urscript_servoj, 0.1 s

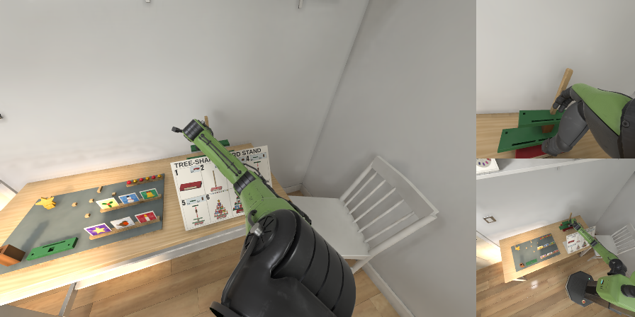R joints 35 44 83 -84 66, 591 -572 232, 33 -15 -93, 23 -95 24, 65, tips 15 7 124, 24 86 125, 7 87 125, -10 40 66. Torso joints 684. Base. Head -60 39. Camera 92 -75 671, 39 -68 -63, -87 -50 0
servoj([0.6083, 0.7626, 1.4519, -1.4648, 1.1474])
rq_move(83)
set_thumb([0.015, 0.007, 0.124])
set_index([0.024, 0.086, 0.125])
set_middle([0.007, 0.087, 0.125])
set_ring([-0.010, 0.040, 0.066])
set_torso([0.684])
set_base([0.000, 0.000, 0.0000])
set_head([-1.0530, 0.6766])

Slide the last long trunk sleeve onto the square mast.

servoj([0.6111, 0.7588, 1.4480, -1.4628, 1.1446])
rq_move(82)
set_thumb([0.015, 0.006, 0.124])
set_index([0.024, 0.087, 0.125])
set_base([0.002, 0.000, 0.0244])
set_head([-1.0515, 0.6769])
